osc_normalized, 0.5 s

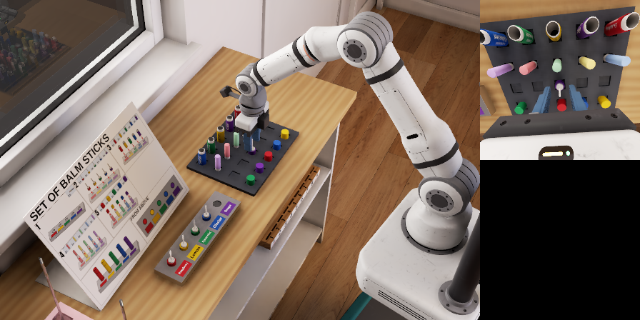R 604 46 849, -1 0 -100, 16 -99 0, 36. Camera -202 1101 2148, 44 -54 -72, -78 -63 0

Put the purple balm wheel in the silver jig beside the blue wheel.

[0.002, 0.001, -0.113, 0.000, 0.000, 0.000, 0.34]
